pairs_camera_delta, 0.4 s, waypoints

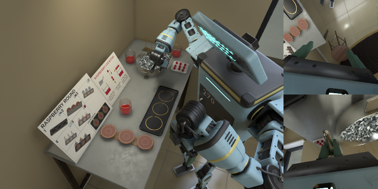R 152 -201 1536, 28 18 94, -88 -36 33, 15. L 146 203 796, -1 68 74, 43 67 -61, 110. Base. Camera 1970, 1 -68 -74

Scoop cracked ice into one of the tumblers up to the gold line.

R: position x=+40 y=+15 z=-13 rotation rx=-0.4 ry=+12.1 rz=+12.8 grip=-15 | L: position x=+0 y=+1 z=+1 rotation rx=-0.2 ry=-0.6 rz=+0.5 | base forward=+0 left=+0 turn_left=+0.0
